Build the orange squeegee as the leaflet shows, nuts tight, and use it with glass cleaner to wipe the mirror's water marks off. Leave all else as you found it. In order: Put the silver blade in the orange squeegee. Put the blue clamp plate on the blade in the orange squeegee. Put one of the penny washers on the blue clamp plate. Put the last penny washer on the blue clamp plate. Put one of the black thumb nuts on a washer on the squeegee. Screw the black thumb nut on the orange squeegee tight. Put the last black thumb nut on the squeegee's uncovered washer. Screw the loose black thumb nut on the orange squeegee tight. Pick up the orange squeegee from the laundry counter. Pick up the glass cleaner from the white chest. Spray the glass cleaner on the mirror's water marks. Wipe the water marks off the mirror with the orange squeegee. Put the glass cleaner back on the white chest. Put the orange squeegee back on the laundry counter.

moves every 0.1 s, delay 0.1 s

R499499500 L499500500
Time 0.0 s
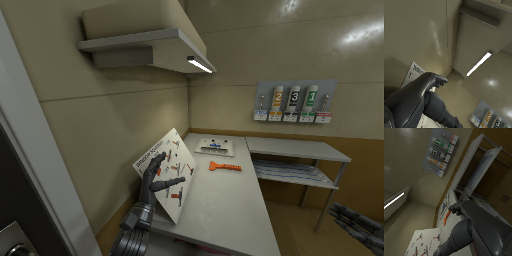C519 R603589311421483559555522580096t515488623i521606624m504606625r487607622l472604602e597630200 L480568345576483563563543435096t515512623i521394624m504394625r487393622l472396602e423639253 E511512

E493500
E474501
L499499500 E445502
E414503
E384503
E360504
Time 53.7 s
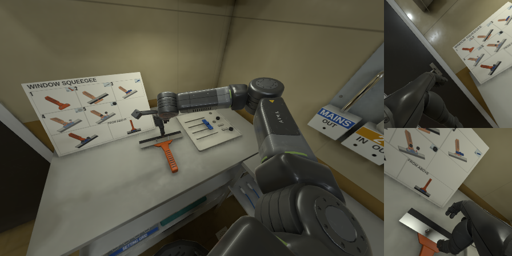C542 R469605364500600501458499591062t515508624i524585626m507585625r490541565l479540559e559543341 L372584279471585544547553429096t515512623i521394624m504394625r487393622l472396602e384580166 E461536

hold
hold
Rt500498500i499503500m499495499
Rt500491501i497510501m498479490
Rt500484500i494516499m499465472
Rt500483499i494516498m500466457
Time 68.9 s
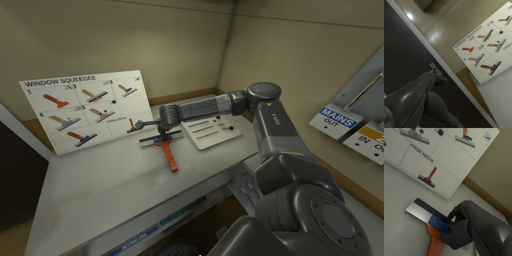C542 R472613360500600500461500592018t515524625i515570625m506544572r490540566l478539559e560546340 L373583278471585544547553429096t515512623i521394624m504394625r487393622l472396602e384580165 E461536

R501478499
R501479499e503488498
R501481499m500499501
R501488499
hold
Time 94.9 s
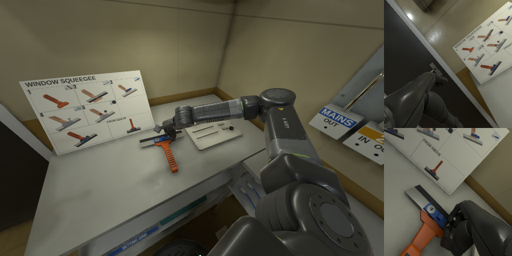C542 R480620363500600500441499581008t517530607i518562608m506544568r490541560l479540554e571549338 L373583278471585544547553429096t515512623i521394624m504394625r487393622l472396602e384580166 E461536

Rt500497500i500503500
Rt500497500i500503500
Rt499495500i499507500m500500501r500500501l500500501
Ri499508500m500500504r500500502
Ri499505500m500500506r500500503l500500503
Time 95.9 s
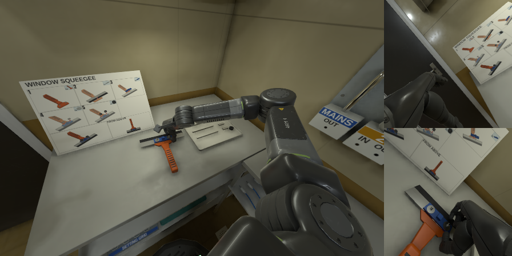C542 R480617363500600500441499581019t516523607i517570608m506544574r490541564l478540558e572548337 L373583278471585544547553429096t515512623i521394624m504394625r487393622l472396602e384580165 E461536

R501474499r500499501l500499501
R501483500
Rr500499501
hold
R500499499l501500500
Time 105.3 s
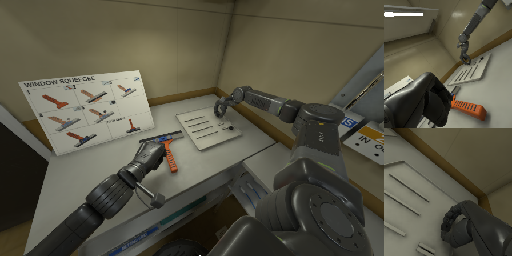C542 R551614413500600500455500589019t515529624i524562625m506563625r491540560l479540554e596552322 L481602323521580556472560425000t521456580i517453624m506456574r490460566l478461560e410609229 E461536

R499486498l500501498
hold
Rr499501499
Rt501512496i499493498l500501499
R498498498500499500500t501513496m500495498r499502499 L500500500
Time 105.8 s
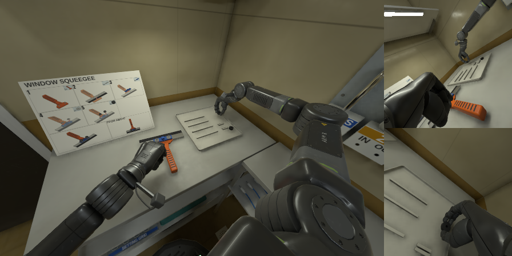C542 R551610413499600500455500589019t515529624i524563625m506563625r490541557l479541552e597552322 L481602323521580556472560425000t521456580i517453624m506456574r490460566l478461560e410609229 E461536

R489494492500495500500 L502505505
R478490484500490500500e502497499 L505510511
R467490477500487500500t502513496e502495499 L506514515
R459492472500485500500m500494498 L506514515
R454495469500485500500 L505515513
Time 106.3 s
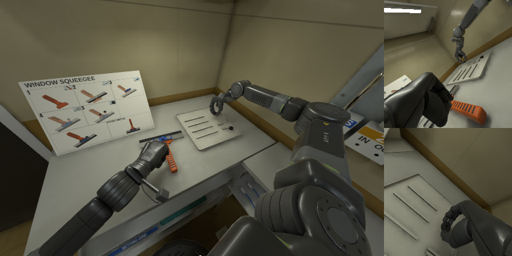C542 R541607406500600500442500582018t515530624i524563625m506563625r490543556l478542551e597551322 L483607329521580556472560425000t521456580i517453624m506456574r490460566l478461560e412610230 E461536

R453496468500486500500 L504513509
R455498468500487500500 L502512505
R454498468500487500500 L501510502
R453498469500486500500 L500508500
R454499469500486500500e484494512 L500508499
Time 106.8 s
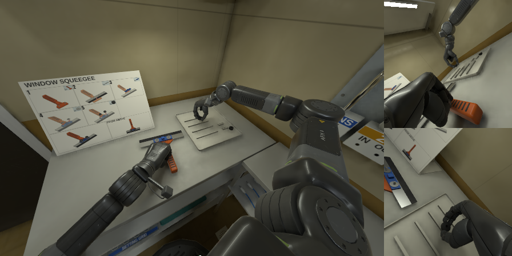C542 R517606390500600500424500565018t515530624i524563625m506563625r490543556l478542551e595550324 L484614333521580556472560425000t521456580i517453624m506456574r490460566l478461560e416612231 E461536

R454499469500486501500 L500509499
R454498468500486501500 L500509499
R454499468500485500500 L500509499
R454499470500485500500
R454500470500485500500e473495514
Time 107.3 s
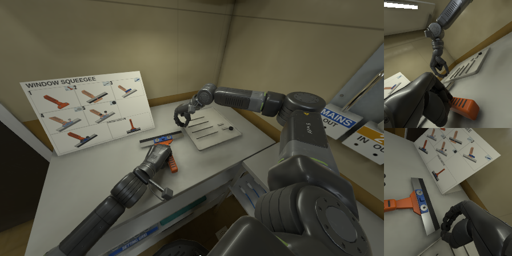C542 R493606375500600500410500543018t515530624i524563625m506563625r490543556l478542551e585548331 L484616333521579557472561426000t521456580i517450625m506456574r490460566l478461560e417614230 E461536

R454501470499484500500e469492514
R455502471500485500500
R459503473500487500500 Li501503499
R466506477500490501500
R474506483500492501500 Li501504499
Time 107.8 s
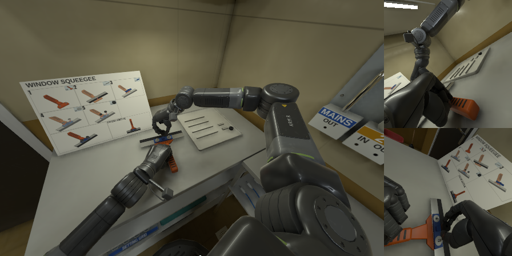C542 R471608360501600500402501518018t515530624i524563625m506563625r490543556l478542551e570546338 L485615333521579557472561426000t521456580i517450625m506456574r490460566l478461560e418614230 E461536

R486505490
R495501496500498500500 L500508500
Li500504498
Li500504498
hold
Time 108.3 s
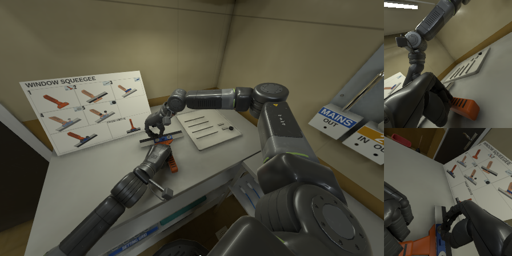C542 R465610357500600500401500513018t515530624i524563625m506563625r490543556l478542551e564547340 L485615333521579557472561426000t521456580i517452625m506456574r490460566l478461560e418614230 E461536

Ri499492497
R501500499
R502504499
R502506499
R500505500
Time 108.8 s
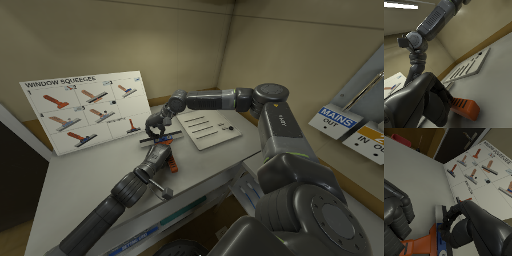C542 R466611357500600500401500513018t515530624i524562625m506563625r490543556l478542551e564547340 L485615333521579557472561426000t521456580i517452624m506456574r490460566l478461560e418614230 E461536

R499502500
R499502499
R500502499
hold
hold
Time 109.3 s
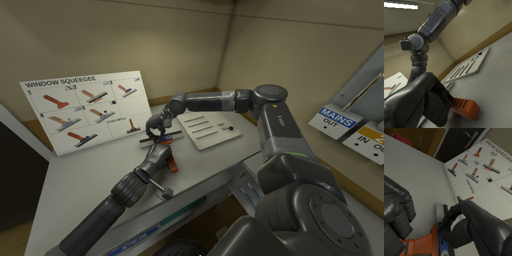C542 R466613357500600500401500513018t515530624i524562625m506563625r490543556l478542551e564548340 L485615333521579557472561426000t521456580i517452624m506456574r490460566l478461560e418614230 E461536

Li500502499
hold
R500500499t502522493i498488496m499491496r500500501l500500501
R500501499t504531487i497483494m499486494
R500502499500507500500t504532487 Li500501499
R500501499500520500500m500485493r500501499
R500499499500529500500t504530488m500486494l500500499e500502500
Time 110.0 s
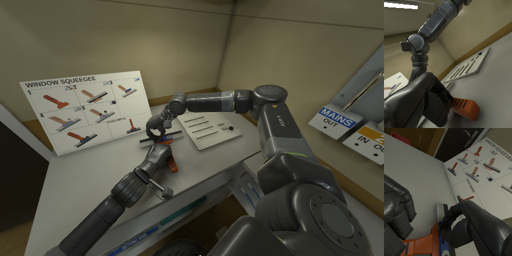C542 R466614357500600500401500516016t515531624i525562625m506563625r490542557l478542552e564548340 L485615333521579557472561426000t521456580i517452624m506456574r490460566l478461560e418614230 E461536

R500499499500535500500t504527489i496484494m500487494e499513501
R500499499500541500500t504524491i497486495m499489495
R500499499500546500500t503520493i497488496m500490496 Li500501500
R499498499501551500500t503518494i498489496m500491496
R499499500501554500500t503517495m500492497
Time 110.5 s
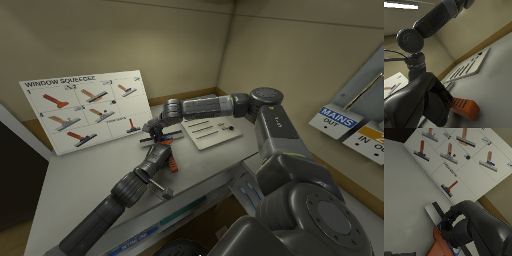C542 R466613357500600499437500578017t515531624i525562625m506563625r490543556l478542551e558551341 L485615333521579557472561426000t521456580i517451625m506456574r490460566l478461560e418614230 E461536

R499498499500555500500t503517495i498489497
R500498499500553500500t503514496i498492498m500494498e452502502
R500498499500537499500t501506498i499497499m500498499
R500498499500514499500t500500499i500501500m500501500 Li501503498
R500499499500485499500t500499500
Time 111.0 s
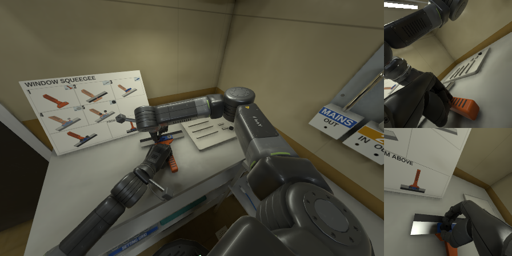C542 R466613357499600500511500599018t515530624i525562626m506563625r490543556l478542551e542553342 L485615333521579557472561426000t521456580i517450625m506456574r490460566l478461560e418614230 E461536

R500499499500461500500t500499500i500502500m500501500 Li501504498
R501499499499448500500t500498500i500502499m500502499e546496497 Li500502499
R501499499499445500500t500495500i500505500m500505500r500499501l500500501
R500499499500449500500i499504500m500505500r500498504l501498504
R500500499500452501500t500498500m500502500r500499503l501497504e528495495 Li500500499
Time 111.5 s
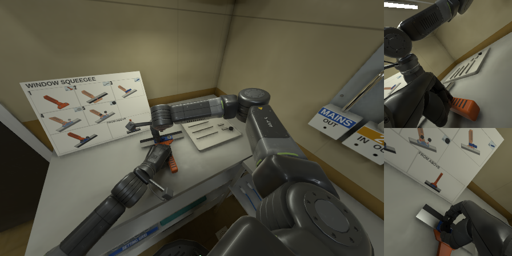C542 R466614357501600500443501582027t515525624i525567625m506568625r490543556l477542551e559553341 L484616333521579557472561426000t521456580i517452624m506456574r490460566l478461560e417614230 E461536

R499499499500456501500i499501500r500498506l501499503
R500499500499460501500r500499504l500500502 Li500499500
R499498500499463501500r500500504l500500502
R499498501500470501500t500505500i500495500m500496500r500500504l501499504e499500500
R499499500501482501500t500504500l501499504 Li499499500
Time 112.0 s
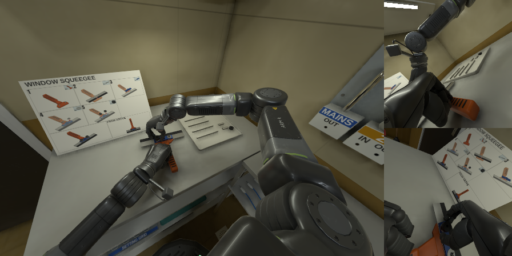C542 R466613357500600499403500524030t515524624i524569625m506569625r490541563l478540556e565550339 L485615333521579557472561426000t521456580i517451625m506456574r490460566l478461560e418613230 E461536

Rt500504500i500495500m500496500 Li499498500
R500500499500501500500t500499500i500496500m500496500
R500499500500510500500t500502500i500499500m500499500 Li499498500
R501499500500522499500t502519494i499491497m500493497r500500498l500501498 Li499498500
R501500499500531499500t504535485i497483493m499485493r500500497l501500497 Li499497500
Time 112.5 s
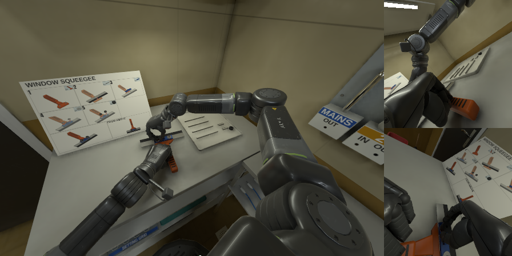C542 R466613357499600500402499519022t515527624i524563626m506564625r490540566l479539560e565550340 L485615333521579557472561426000t521456580i517451625m506456574r490460566l478461560e418614230 E461536

R500499499500537500500t506542479i496478491m499480490l501500497
R499499499500541500500t506539480r500500497l501500497
R499498500500545500500i497477491m500479490r500500497
R499498500500548500500t505536483i498478491m500481491l500500498 Li499497500
R499499500501552500500t504532485i498480492m499483492r500500497l500500498
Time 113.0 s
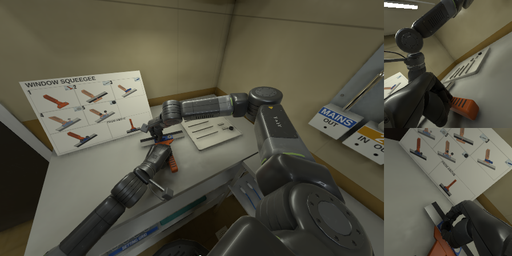C542 R466614357500600499434501575017t515532623i523563625m506563624r490540562l479539555e561550341 L485615333521579557472561426000t521456580i517450625m506456574r490460566l478461560e418614230 E461536

R499499499501553500500t503528488i497485494m498486494l500501498e452501504
R499498499500551500500t502519493i498490496m500491496l500500499
R499498499500534499500t501507498i499497499m501497499r500500501
R499498498500512499500t501500500i499501500m501500500l500500501
R500498499500482499500t501499500i500501500m501501500l500500501
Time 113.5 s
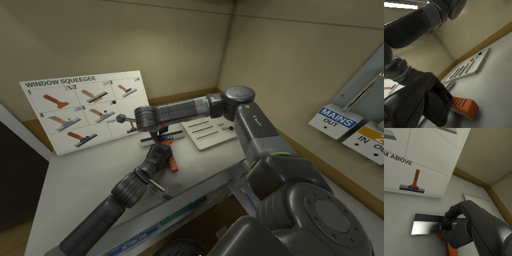C542 R466614357499600500511500599018t514531623i525562625m506564625r490540559l479540553e541552342 L485615333521579557472561426000t521456580i517449625m506456574r490460566l478461560e418614230 E461536

R500499499499459500500t501498500i500501500m501501499e538495500
R501499499499447500500t500498500i500502500m500502500
R501500499500446500500t500494500i500506500m500505500r500500501l501500501
R500499499500449500500t500495500i499505500m500505500r500500502l500500502e538498494
R500500499499453500500t500497500m500503500r500501503l500500503e528493494
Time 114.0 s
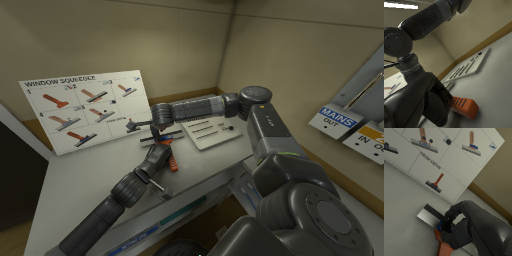C542 R466613357501600500442500581028t515526624i525567625m507569625r490540561l479539555e560551341 L485615333521579557472561426000t521456580i517449625m506456574r490460566l478461560e418614230 E461536

R500499500499457501500m500499500r500501503l500500503
R500500500500461501500r500500502
R500500500500464501500r500500502l500500502
R499499500500470501500t500504501i500495500m500496500r500499502e501500500
R499498500500483501500m500496500
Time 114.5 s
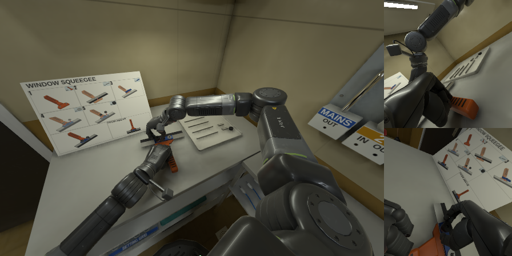C542 R466614357500600500404500528031t515524624i524570625m507569625r490541564l478539558e565550340 L484616333521579557472561426000t521456580i517449625m506456574r490460566l478461560e418614230 E461536

R499499500500494500500i500494500m500495500
R500499499500501500500t500505500i500495500m500495500l501500501
R500500499500509500500t501507498i499497499m499498499l501500500
R500500499500522499500t502524491i498490496m499490495r500501498l501500498
R500500499500532499500t505537483i497483493m499483492r500500497e501506500 Li500499500
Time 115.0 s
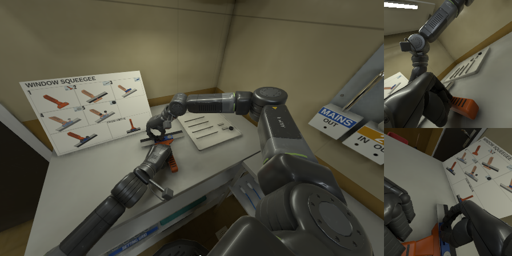C542 R466614357500600500403500522020t515529624i524562625m506565625r490540566l479539559e565549340 L485616333521579557472561426000t521456580i517449625m506456574r490460566l478461560e418614230 E461536

R499499500500537500500t504531487i498485495m499484493l500500497
R499499501500542500500t503528488i498487495r500500497
R499499500500547500500t502525490i498489496m499485494r500500497l500500498
R499499500501550500500l501501498
R499499500501552500500t502526489r499500497l501501498
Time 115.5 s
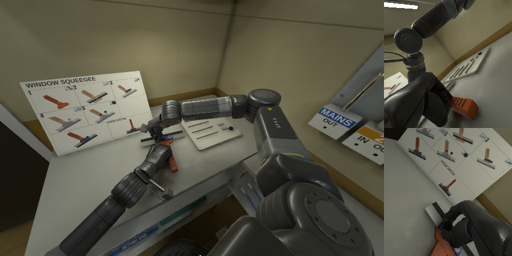C542 R466614357500600499435501576016t515532624i524561625m505565625r491540562l479539556e560552341 L485616333521579557472561426000t521456580i517449625m506456574r490460566l478461560e418614230 E461536

R500498499500554500500t503527489i498488495m500484493l500501498e453501504
R500498499500550500500r500501497l500500498
R500498498500531499500t502525490i498489496m500485493l500500498
Rt502524490r500501498
Rt502523491l500501499
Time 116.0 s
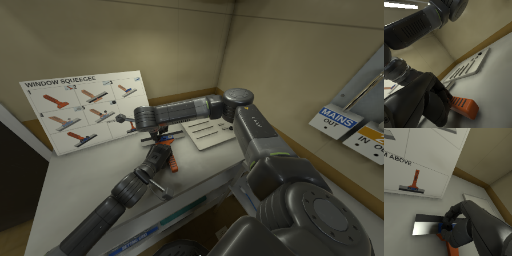C542 R466614357499600500512500599016t515532623i524561624m506565625r490541558l479540553e541554342 L485615333522579557472561426000t521456580i517449625m506456574r490460566l478461560e418614230 E461536

Rr499501499l500501499
Rt501516495i498492498m500489496
R501499498500501500500t500505499i499498499m500497499r501500500l500499500
R501499498499496500500t500499500i500501500m500501500r501499501 Li499499500
R500499498499477500500t500499500
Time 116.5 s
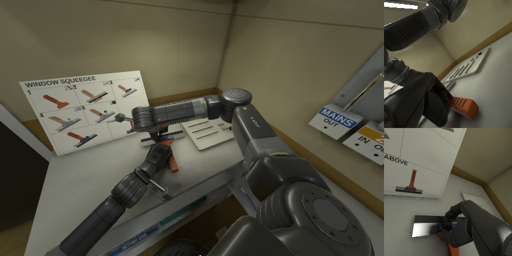C542 R466614357500600501514499599018t515531624i524563625m507566625r490541557l478541551e540554342 L485616333521579557472561426000t521456580i517449625m506456574r490460566l478461560e418614230 E461536

R500499499499457500500t500498500i500501500m500501500e538494499
R501499499499447500500t500498500i500501500m500502500
R501499499500445500500t500496500i500504500m500504500
R500500499500449500500i500503500m500503500
R500500499500453500500t500497500i500503500m500500499r499499502l501499503e526492495
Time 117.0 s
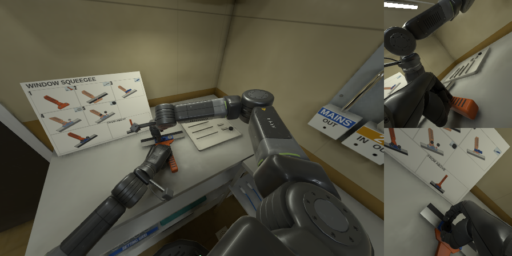C542 R466614357501600500434500575027t515527624i524567625m506571625r491541557l478540552e560553341 L485616333521579557472561426000t521456580i517449625m506456574r490460566l478461560e417614230 E461536

R500499500499457500500t500498500i500502500m500498500r499501504 Li500500499
R500498500499460501500r499500505
R499498500499462501500i499500500m500500501r500500507l500500505
R499499501500472502500t500504500i499496500m500495500l500500505
R500499501500485501500t500503500r500500503
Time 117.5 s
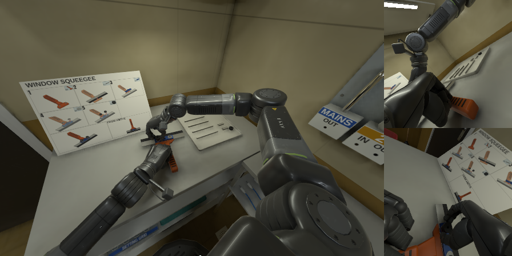C542 R466614357500600500402500518028t515526624i524567625m506569626r490540565l479539558e565551340 L485616333521579557472561426000t521456580i517449625m506456574r490460566l478461560e418614230 E461536

R502499501500496500500t500503500i500496500m500494499
R502499502500502500500t500499500m500498500
R501499502500512500500t501513497i499495499m500494498r500500499l500500499
R501500500500524499500t503529489i498487495m499486493r500500497l500500497
R501500499501533499500t505542479i497479491m499478489l501500497
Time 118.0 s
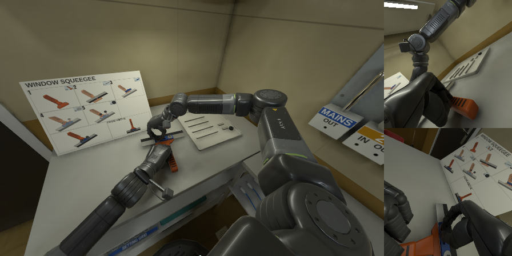C542 R467614358500600499403500525019t516530624i523564625m506564625r490540566l478539559e566551339 L485616333521579557472561426000t521456580i517449625m506456574r490460566l478461560e418614230 E461536

R500499499501538500500i497479491m499479489r500500497
R499499500500542501500t505540479i497478491m498478489r500500497l501501498
R499499499500545500500t506538480l501501498
R499499499500550500500t506536483i497481493m497480491r500500497l500500498e467500506 Li500501499
R499499500500553500500t506531486i496484494m498483492r500500497l500500498
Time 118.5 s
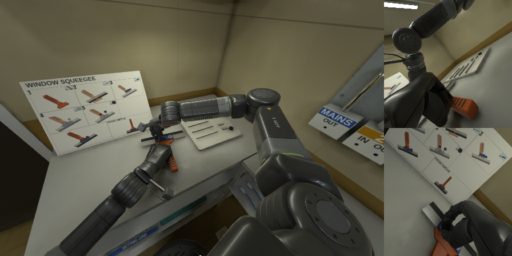C542 R467614358500600499451500587016t514532623i525562625m507564625r490540561l479540555e557552341 L485616333521579557472561426000t521456580i517449625m506456574r490460566l478461560e418614230 E461536

R499498500501554500500t505528488i496487495m498485493l500500498
R499498499501548499500t503518494i498491497m498490496e455502502
R500498499500529499500t500505499i501497499m501498499r500500501l500500501
R500498499500506499500t500499500i501500500m501501500
R501499499500477500500t500499500i500501500m501501500
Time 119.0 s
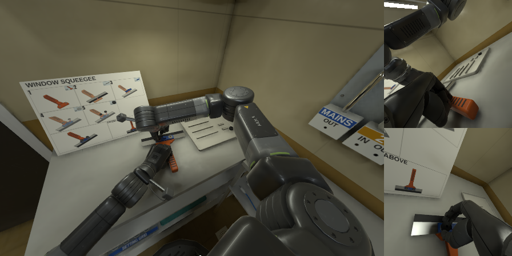C542 R467614358500600500513500599019t514530624i525563625m507565625r490540559l479540553e542552342 L485616333522579557472561426000t521456580i517449625m506456574r490460566l478461560e418614230 E461536

R500499499500456500500t500499500i500502500m501502500
R501499499499446500500t500498500i500502500m501502500e548496497
R500499499499446500500t500495500i500505500m500505500r500500502l500500501
R500500499500450500500t500495500i499504500m499504500l500500502e535496494
R500499499500454501500t500497500m499501500l500500503e525493494
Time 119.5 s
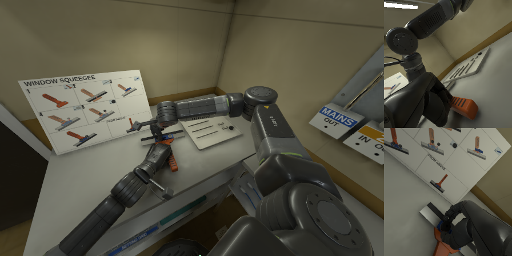C542 R467613357501600500433501574030t514525624i525568625m507570625r490540561l478540555e561550340 L485615333521579557472561426000t521456580i517449625m506456574r490460566l478461560e418614230 E461536

R500499499500457501500r500500502
R500499500499461501500r500500502
R499500500499464501500i499500500r500500504l501499503
R499499500500473501500t501504500i499496500m500495500
R499499500501485501500
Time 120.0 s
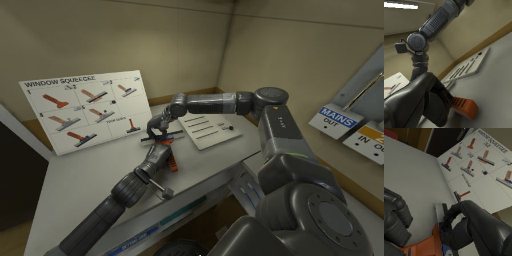C542 R467613358500600500402500518029t514525624i524568625m507568625r490540566l479539559e565550339 L485615333521579557472561426000t521456580i517449625m506456574r490460566l478461560e418614230 E461536

R500499499500496500500i500496500m500495500
R500499499500502500500t500503500i500496500m500496500
R500499499500512500500t500499500i500501500m499499499
R500500499500524499500t501513497i499495499m499493497r500501498l500500498
R500500499500533499500t503525491i498489496m499487494r500500497l500500497e499504500
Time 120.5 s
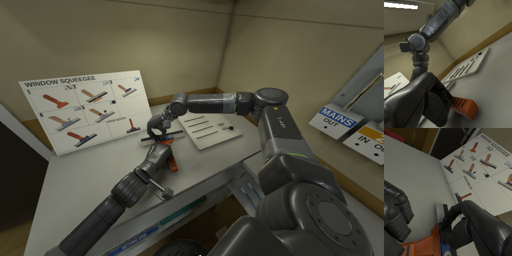C542 R467613357500600500403500525023t515527624i523564625m506565626r490540566l479539560e566550339 L485615333521579557472561426000t521456580i517449625m506456574r490460566l478461560e418614230 E461536

R500499499501538500500t503530488i498485495m499483493
R500499500501542501500m499483492r500500497l501500497
R499498500500545500500t503528489i498486495m499482492r500500497
R499498500500549500500t503529488i498485495m500481492l501501498
R499498500500552500500t502526490i498487496m500483493r500500497l500500498e459501506
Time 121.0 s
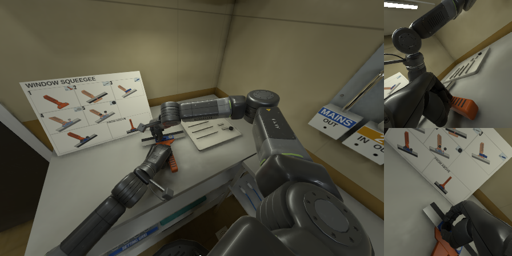C542 R467614358500600499443500582017t516532623i523562625m505564625r491540561l479539555e561553341 L485616333521579557472561426000t521456580i517449625m506456574r490460566l478461560e418614230 E461536

R500499499501554500500l500500498
R500498499500548499500t501518494i499492497m499489495l500500499
R500498498500530499500t500504499i500498499m500497499r500500501l500500501 Li500502499
R501499498500505499500t500499500i500501500m500501500e494497500
R501499499500477500500t500499500
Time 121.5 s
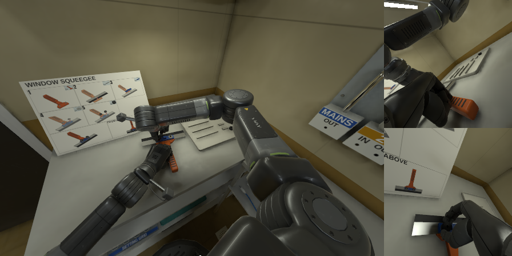C542 R467614358500600500511500599019t516530624i524564625m506566626r491540560l479539554e542554342 L485615333522579557472561426000t521456580i517449625m506456574r490460566l478461560e418614230 E461536

R501499499499456500500t500498500i499501500m500501500r500500501
R501499499499446500500t500498500i500502500m500502500e548496496
R500499499500445500500t500496499i500503499m500504499
R500499499500449500500i500503499
R500499499500452501500t499498500i500502500m500502500r500500501l500500501e527494494
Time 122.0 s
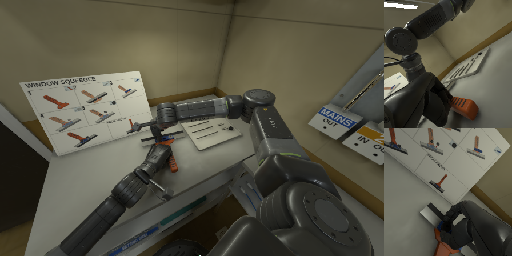C542 R467614358501600500439501579026t516527623i523566625m506569625r491540561l479539555e558553341 L485616333521579557472561426000t521456580i517449625m506456574r490460566l478461560e418614230 E461536

R500499500500457501500t499499501r500500502l500500502
R500498500500460501500t499499501i500501501r499501504l500499502
R499499500500463501500m501499500r499501504l500500504
R499498501500473502500t500504501i500496501m501495500
R499499500500486501500i500495500m500495500
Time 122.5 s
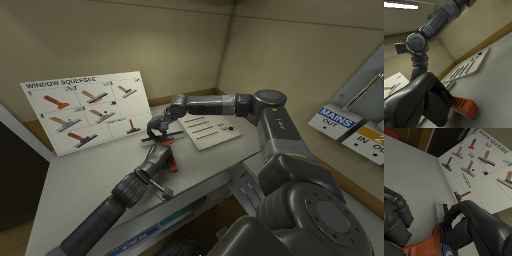C542 R466614358500600500401500517028t515525624i523568626m506569626r490541566l478539559e565552339 L485616333521579557472561426000t521456580i517449625m506456574r490460566l478461560e418614230 E461536

R500499499500497500500t500504500i500494500m500494500
R500499499500503500500i500498499m500499499
R500499500500513500500t501514496i499493498m500494497r500500499l501500499
R500500499500525500500t502526491i498488496m499489495r500500497l501500497
R499499499500533500500t504535484i498483493m499483492
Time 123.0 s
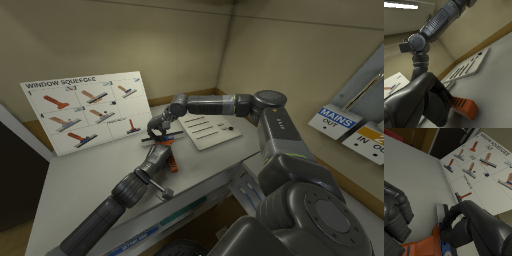C542 R467614358500600499403500526019t515529624i523562625m506565625r490541565l479539559e566552339 L485616333521579557472561426000t521456580i517449625m506456574r490460566l478461560e418614230 E461536

R499499500501538500500t504535484i498483493m499482492r500500497l501500497
R499498500501542500500i497482493m499481491r500500497l501500498
R499498500500546500500t504535483m499480491l500500498e476500506
R499498500500550500500t504533484i497484494m500481491r500500497l500500498
R499498500500553500500t503530487i498485494m501483492l500500498
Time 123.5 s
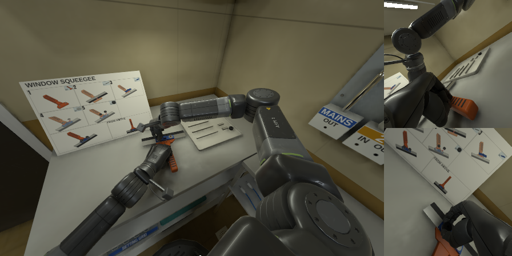C542 R467614357500600499445500584015t516532623i523560625m504564625r490540561l479539555e561551340 L485615333521579557472561426000t521456580i517449625m506456574r490460566l478461560e418613230 E461536

R500498499500554500500t502526489i498487495m501485494r500501497l500501498e453501503
R500498499500546499500t501524491i497489496m500487495r500501497l500501498
R500498498500526499500t501520493i497491497m499488496l500501498
R501499498500509499500t501517494i498492497m499489496r500501498
R501498498t501515495i498492497m499490496l500501499
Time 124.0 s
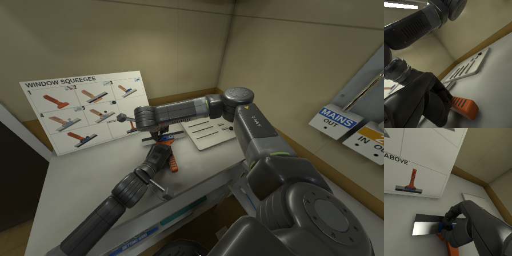C542 R467614358500600500513500599017t516532624i524561625m506565626r490541557l478541552e542553342 L485616333522579557472561426000t521456580i517449625m506456574r490460566l478461560e418614230 E461536

Rm500489495r500501499
Rt500517495i498490497m500487495r499501499
R501499498499500500500t500511497i499494498m500492497r500501500
R501498498499501500500t500502500i500499500m500499500r500499500
R500499498499493500500t500499500i500501500m500501500r500499500
R500499498500473500500i500501500m500502500
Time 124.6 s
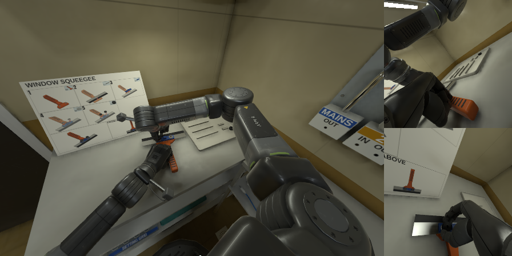C542 R467614358500600500511500599019t516530624i524563625m506566626r490542556l478542551e542553342 L485616333522579557472561426000t521456580i517449625m506456574r490460566l478461560e418614230 E461536

R501499499500454500500t500498500i500502500m500502500e543496499
R501499499499446500500t500498500i500502500m500502500
R500500499499446500500t500496499i500504499m500504499
R500499499500450500500m500502499e535495493
R500499499500453501500i500503500r500500502l500499501e525491494
